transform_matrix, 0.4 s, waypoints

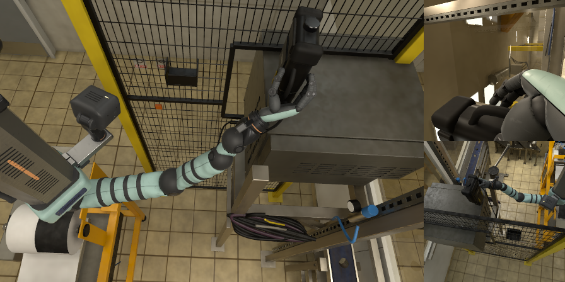R 588 -416 2134, 65 34 69, 36 -93 12, 55, tips 15 14 125, 24 86 126, 5 82 124, -14 79 122, -37 89 109. Base. Camera 89 -533 2694, 36 25 -90, 64 -76 4
matrix: -0.674 0.359 0.645 0.588 -0.170 -0.926 0.338 -0.416 0.719 0.118 0.685 2.134; gripper: 0.055; thumb: 0.015 0.014 0.125; index: 0.024 0.086 0.126; middle: 0.005 0.082 0.124; ring: -0.014 0.079 0.122; little: -0.037 0.089 0.109
base: 0.000 0.000 0.000

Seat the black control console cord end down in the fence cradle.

matrix: -0.684 0.358 0.636 0.586 -0.174 -0.926 0.334 -0.416 0.708 0.118 0.696 2.138; gripper: 0.040; thumb: 0.023 0.062 0.107; index: 0.022 0.061 0.122; middle: 0.005 0.070 0.123; ring: -0.014 0.074 0.121; little: -0.039 0.087 0.109
base: 0.000 0.000 -0.001
